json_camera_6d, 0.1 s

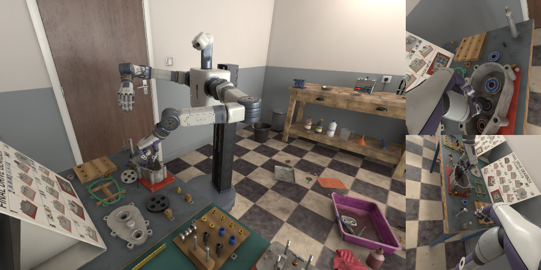R -409 -162 1093, -1 91 41, 16 41 -90, 96, tips 15 -12 123, 21 106 124, 4 106 125, -13 107 122, -28 104 102. L -232 106 835, -1 91 41, 100 3 -4, 2, tips 15 -35 124, 16 -59 125, 6 -45 63, -10 -43 56, -22 -41 51. Base. Camera 1379, 1 -91 -41
{"right": {"position": [-0.409, -0.162, 1.093], "rotation": [0.987, -0.060, 0.151, 0.163, 0.407, -0.899], "gripper": 0.096, "thumb": [0.015, -0.012, 0.123], "index": [0.021, 0.106, 0.124], "middle": [0.004, 0.106, 0.125], "ring": [-0.013, 0.107, 0.122], "little": [-0.028, 0.104, 0.102]}, "left": {"position": [-0.232, 0.106, 0.835], "rotation": [0.050, -0.412, 0.910, 0.999, 0.030, -0.041], "gripper": 0.002, "thumb": [0.015, -0.035, 0.124], "index": [0.016, -0.059, 0.125], "middle": [0.006, -0.045, 0.063], "ring": [-0.010, -0.043, 0.056], "little": [-0.022, -0.041, 0.051]}, "base": [0.000, 0.000, 0.000]}

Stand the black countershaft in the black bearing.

{"right": {"position": [-0.409, -0.162, 1.093], "rotation": [0.987, -0.060, 0.151, 0.163, 0.407, -0.899], "gripper": 0.096, "thumb": [0.015, -0.012, 0.123], "index": [0.021, 0.106, 0.124], "middle": [0.004, 0.106, 0.125], "ring": [-0.013, 0.107, 0.122], "little": [-0.028, 0.104, 0.102]}, "left": {"position": [-0.231, 0.110, 0.836], "rotation": [0.050, -0.414, 0.909, 0.999, 0.041, -0.036], "gripper": 0.000, "thumb": [0.016, -0.044, 0.121], "index": [0.017, -0.051, 0.122], "middle": [0.006, -0.045, 0.063], "ring": [-0.010, -0.043, 0.055], "little": [-0.021, -0.041, 0.051]}, "base": [0.000, 0.000, 0.000]}
